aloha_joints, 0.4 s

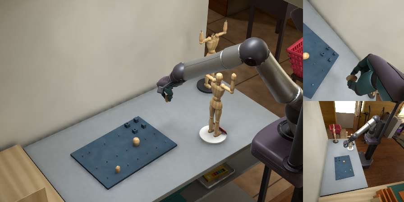R joints -57 39 -33 94 -19 26 44, 571 240 250, 1 -21 -98, 100 5 0, 3, tips 15 34 124, 16 60 125, 7 45 63, -10 43 56, -22 41 51. Torso joints 689. Base. Camera -703 1328 1517, 62 -49 -61, -62 -79 0
[-0.995, 0.675, -0.568, 1.634, -0.331, 0.459, 0.760, 0.04, 0.015, 0.034, 0.124, 0.016, 0.060, 0.125, 0.007, 0.045, 0.063, -0.010, 0.043, 0.056, -0.022, 0.041, 0.051, 0.689, 0.000, 0.000, 0.000]

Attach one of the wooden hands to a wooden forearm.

[-0.735, 0.493, -0.477, 1.616, -0.283, 0.531, 0.465, 0.00, 0.016, 0.048, 0.120, 0.018, 0.047, 0.120, 0.007, 0.045, 0.063, -0.010, 0.043, 0.056, -0.021, 0.041, 0.051, 0.689, 0.000, 0.000, 0.000]
